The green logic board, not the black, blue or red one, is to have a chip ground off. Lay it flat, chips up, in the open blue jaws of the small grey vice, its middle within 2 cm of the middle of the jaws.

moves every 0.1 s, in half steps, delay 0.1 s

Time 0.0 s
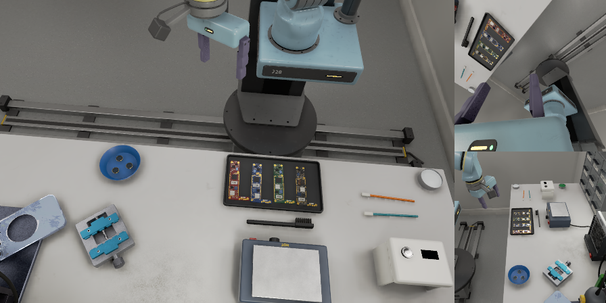C559 R495614367501599484422511561072e568554410

hold
R505506495496498500500
R515516488492492503500
R527528477486486504500
R540542467479482507460
R546548462475480509460
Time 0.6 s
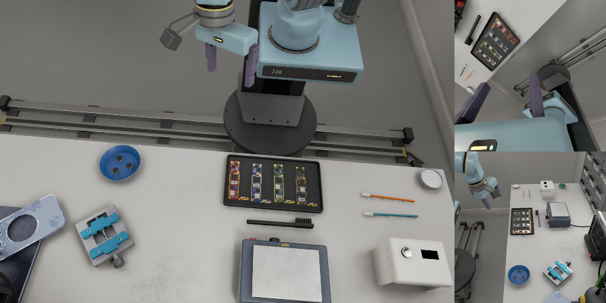C559 R499619363501597476417514554070e570553411

R550550460475476511464
R550552460473476511500
R550550460473478511500
R548548460473478513500
R548550460474478515500
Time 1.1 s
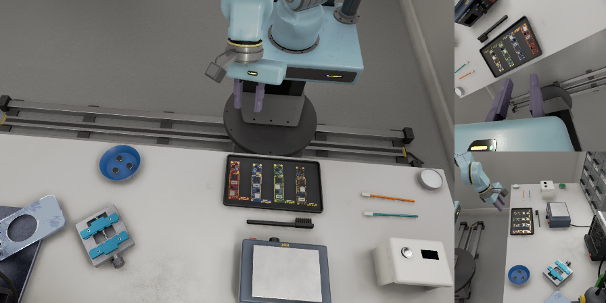C559 R512633352498588453406515531029e576552415

R548548462476480515500
R548548462476482515500e514514480
R542544467476484517500e528526468
R539538469480486516500e536532464
R531530474483488512500
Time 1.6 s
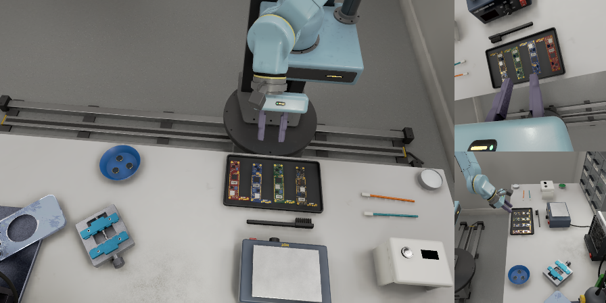C559 R525646342496575434401505512029e579555411

R520520482487492508500
R509510491493496505500
hold
hold
hold
hold
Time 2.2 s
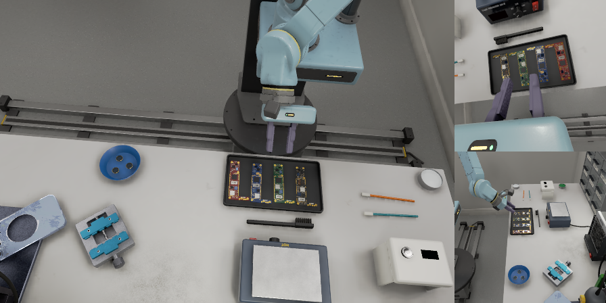C559 R529650339495570428400500506029e584560406

hold
R508520501500498500500
R514540502
R514560500
R510566503
R506554501
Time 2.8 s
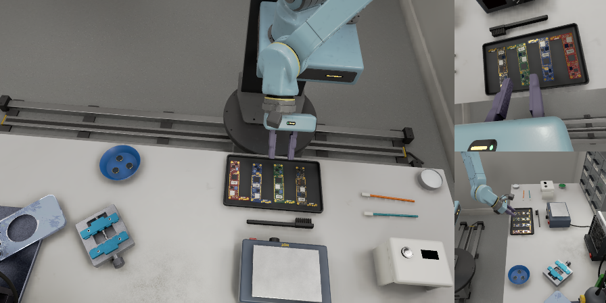C559 R531660339496570428400500505029e587565400

R502536502
R500522500
R500514500
R500508500
hold
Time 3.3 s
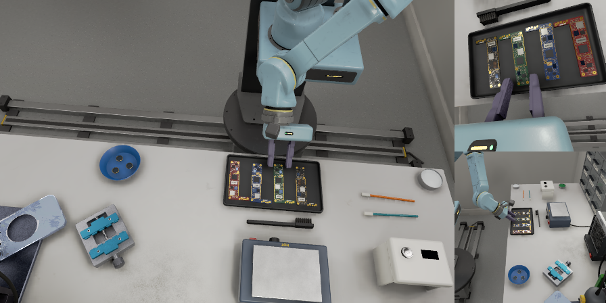C559 R532668339496569428400500506029e588573393

hold
R502502500
R504504500500500500490
R506504499500500500490
R504504500502500500490
R502504500502500500493
hold
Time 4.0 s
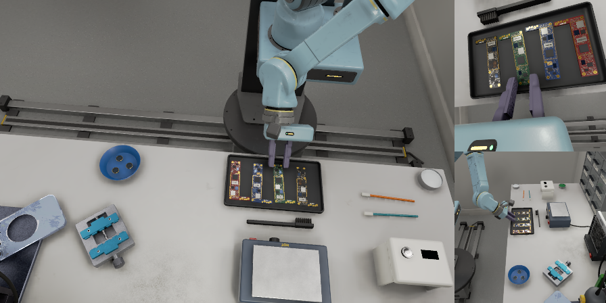C559 R532668339496569428400500506021e589573393

hold
R500500500500498500494
R498484498500500500500
R492464497500504500500
R473440489500512500500
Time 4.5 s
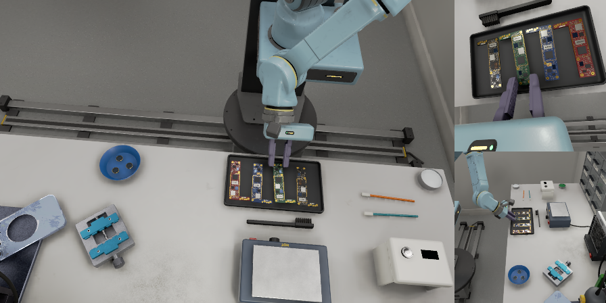C559 R532666339496569428400500506020e588572394

R447426476500520500500
R426434467502526500500
R409450462500530500500
R402466457500532500500e471514475
R398476458500532500500e468526466
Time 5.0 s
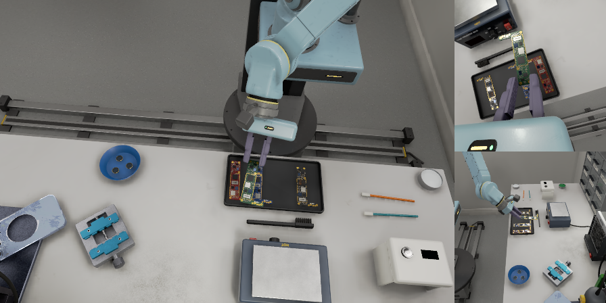C559 R513650331480570431404501528020e581564400

R396484456500532502500e461532460
R394490456498532502500
R396498456498532500500
R396504456500532500500
R396508456500532500500e457570443
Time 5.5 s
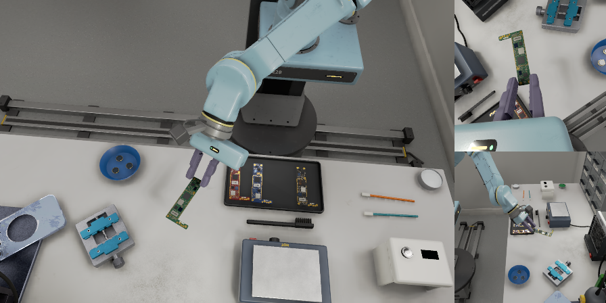C559 R484646319460570440417500556020e570573389

R398514456500532500500e460588438
R398524458500532500500e456602439
R403532461498532502500
R424542469498528502500
R449546478500522500500
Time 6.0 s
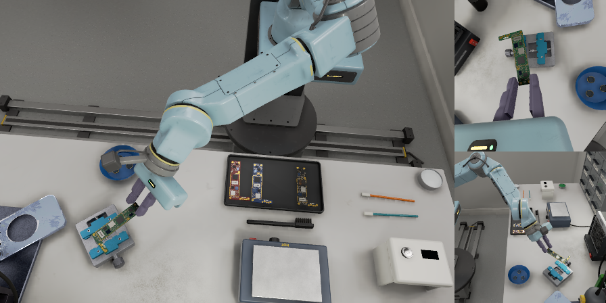C559 R457652309444569455437500578020e557597373

R472540487500512500500
R489530493500504500500
R498514500
hold
hold
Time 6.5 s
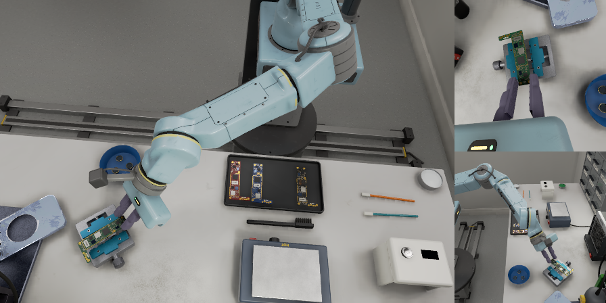C559 R452660306440569460444500583020e552610369

R500500500
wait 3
R498508500500506500500
R496514498500510500500
R496516498
R498514500
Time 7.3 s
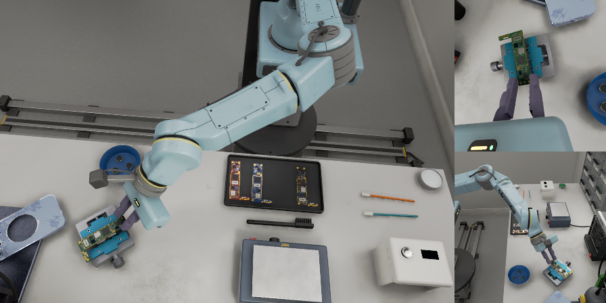C559 R451661306439570462447500585020e552613368

R500514502
R502514500
hold
hold
hold
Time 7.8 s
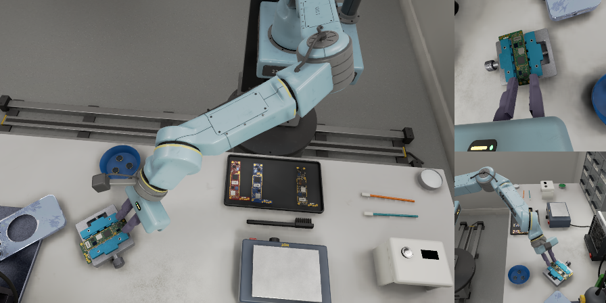C559 R451665306439570462447500585020e552615368

R500500502500500500511
hold
R500500500
hold
R500496502
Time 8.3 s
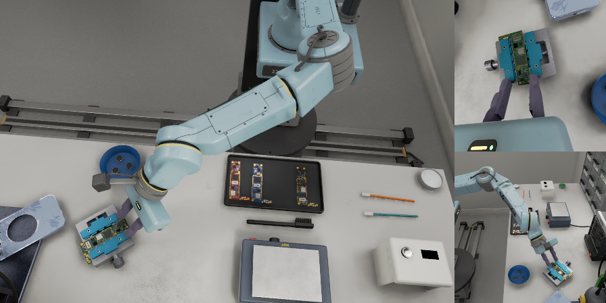C559 R451665307439570462447500585032e552615368

R501486506
R505466511
R512444515
R518430514
R520428512
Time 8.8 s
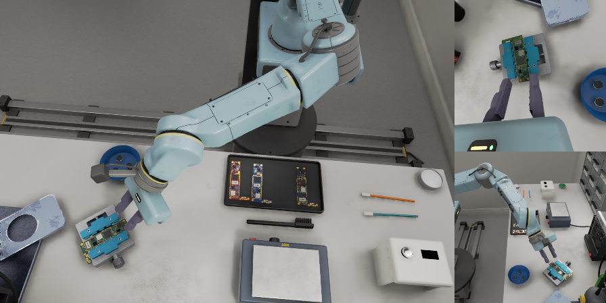C559 R453658309439569462447500585032e554609369

R517440510
R513458509
R507478505
hold
R500498500
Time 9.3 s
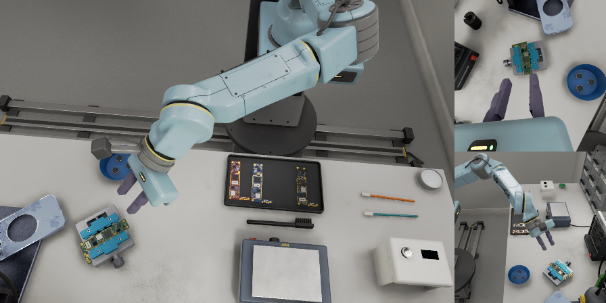C559 R457644311439570462447500585032e559601372

hold
hold
hold
hold
hold
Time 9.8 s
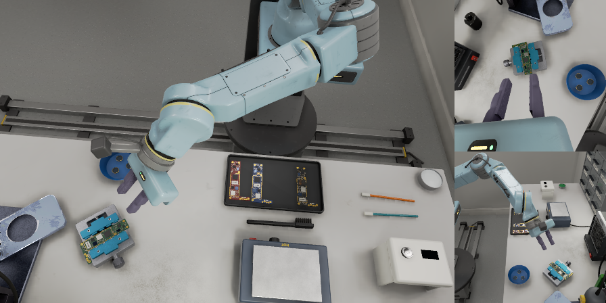C559 R457643311439570462447500585032e559601372

hold
hold
hold
hold
hold
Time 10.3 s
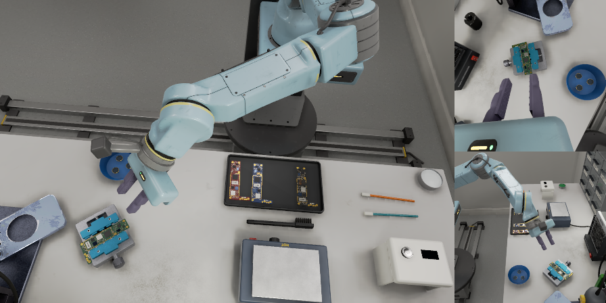C559 R457643311439570462447500585032e559601372

done
